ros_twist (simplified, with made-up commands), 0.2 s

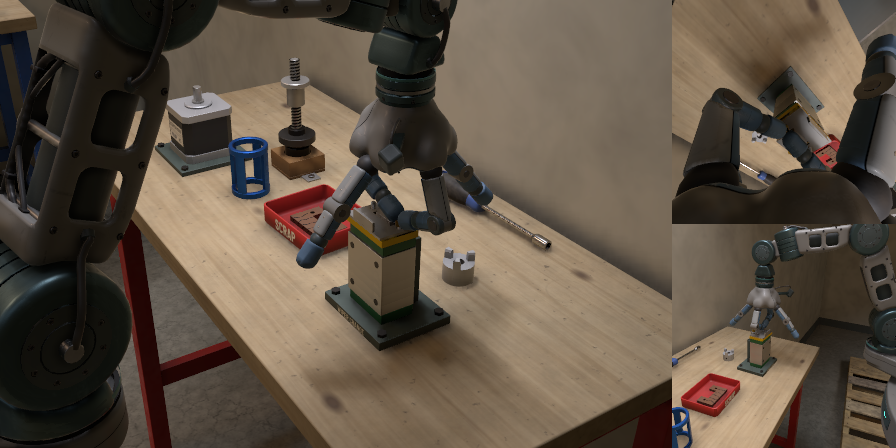R 600 -2 942, 0 0 -100, -5 100 0, 2, tips 0 -10 127, 120 0 142, 0 11 128, -120 0 142. Camera 147 -634 1396, 44 75 -50, 86 -51 -1

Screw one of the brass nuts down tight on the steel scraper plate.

twist: {linear: {x: 0.001, y: -0.002, z: -0.004}, angular: {x: -0.01, y: -0.01, z: -2.22}}
gripper: {position: 0.000}
thumb: {thumb_x: 0.000, thumb_y: 0.000, thumb_z: 0.000}
index: {index_x: -0.026, index_y: 0.000, index_z: 0.016}
middle: {middle_x: 0.000, middle_y: -0.007, middle_z: -0.004}
ring: {ring_x: 0.009, ring_y: 0.000, ring_z: 0.006}
